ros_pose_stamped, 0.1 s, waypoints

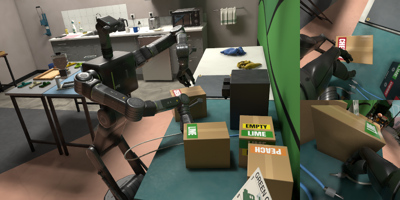R 525 42 52, 29 5 -96, 50 -86 11, 0, tips 15 48 122, 24 51 125, 5 40 120, -10 43 56, -22 42 51. L 362 295 253, 51 3 -86, 85 -21 49, 32, tips 15 -23 125, 24 -70 125, 6 -70 125, -10 -40 66, -21 -39 60. Base. Camera 1152 -979 857, -61 68 -42, 78 62 -13
right_pose: {position: {x: 0.5248, y: 0.0419, z: 0.0520}, orientation: {x: 0.953, y: 0.265, z: 0.147, w: 0.015}}
right_gripper: {position: 0.0000}
right_thumb: {thumb_x: 0.0153, thumb_y: 0.0482, thumb_z: 0.1221}
right_index: {index_x: 0.0244, index_y: 0.0509, index_z: 0.1254}
right_middle: {middle_x: 0.0046, middle_y: 0.0397, middle_z: 0.1198}
right_ring: {ring_x: -0.0099, ring_y: 0.0434, ring_z: 0.0558}
right_little: {little_x: -0.0219, little_y: 0.0416, little_z: 0.0511}
left_pose: {position: {x: 0.3621, y: 0.2953, z: 0.2529}, orientation: {x: 0.748, y: 0.609, z: 0.214, w: 0.154}}
left_gripper: {position: 0.0323}
left_thumb: {thumb_x: 0.0150, thumb_y: -0.0229, thumb_z: 0.1245}
left_index: {index_x: 0.0237, index_y: -0.0701, index_z: 0.1252}
left_middle: {middle_x: 0.0060, middle_y: -0.0703, middle_z: 0.1251}
left_ring: {ring_x: -0.0099, ring_y: -0.0401, ring_z: 0.0658}
left_little: {little_x: -0.0214, little_y: -0.0391, little_z: 0.0595}
base: {forward: 0.0000, left: 0.0000, turn_left: 0.000}

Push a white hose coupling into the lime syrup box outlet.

right_pose: {position: {x: 0.5251, y: 0.0450, z: 0.0527}, orientation: {x: 0.954, y: 0.267, z: 0.139, w: 0.001}}
right_gripper: {position: 0.0009}
right_thumb: {thumb_x: 0.0175, thumb_y: 0.0624, thumb_z: 0.1149}
right_index: {index_x: 0.0210, index_y: 0.0410, index_z: 0.1208}
right_middle: {middle_x: 0.0052, middle_y: 0.0412, middle_z: 0.1201}
right_ring: {ring_x: -0.0100, ring_y: 0.0436, ring_z: 0.0556}
right_little: {little_x: -0.0210, little_y: 0.0403, little_z: 0.0527}
left_pose: {position: {x: 0.3644, y: 0.2945, z: 0.2530}, orientation: {x: 0.748, y: 0.611, z: 0.211, w: 0.151}}
left_gripper: {position: 0.0315}
left_thumb: {thumb_x: 0.0146, thumb_y: -0.0232, thumb_z: 0.1242}
left_index: {index_x: 0.0236, index_y: -0.0701, index_z: 0.1252}
left_middle: {middle_x: 0.0059, middle_y: -0.0703, middle_z: 0.1251}
left_ring: {ring_x: -0.0099, ring_y: -0.0400, ring_z: 0.0654}
left_little: {little_x: -0.0207, little_y: -0.0393, little_z: 0.0590}
